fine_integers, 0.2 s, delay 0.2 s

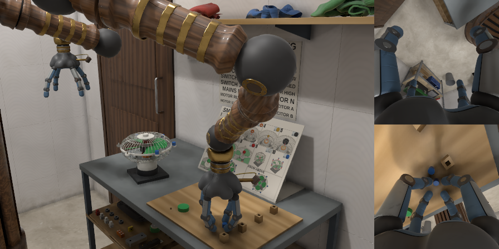R 467 -387 27, 0 0 -100, -100 8 0, 37, tips 0 -28 179, 29 1 179, 0 29 179, -29 0 179. L 561 560 325, 0 0 -100, 0 -100 0, 195, tips 0 110 179, 110 0 179, 0 -110 179, -110 0 179. Base. Camera -330 -930 634, 73 62 -28, 64 -77 -1
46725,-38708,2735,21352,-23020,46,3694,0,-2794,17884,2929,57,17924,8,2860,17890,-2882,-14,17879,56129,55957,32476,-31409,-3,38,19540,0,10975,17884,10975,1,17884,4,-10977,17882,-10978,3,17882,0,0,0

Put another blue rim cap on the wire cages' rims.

46724,-38602,2634,21390,-23029,1,1592,0,-1733,17614,1465,40,17512,8,1563,17511,-1627,-14,17493,56122,55937,32496,-31418,-10,21,19540,0,10975,17884,10975,1,17884,4,-10977,17882,-10978,3,17882,4,5,-1
